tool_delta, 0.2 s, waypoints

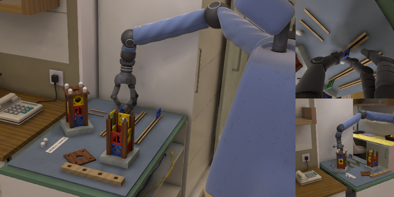R -97 864 1904, -9 98 -20, 92 15 35, 22, tips 0 -12 176, 15 57 178, -15 8 177. Base. Camera 930, 1 39 92, 100 -4 0

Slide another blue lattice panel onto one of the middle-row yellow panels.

R499499494500500500485t500503499i500500500m500497498 B500500500
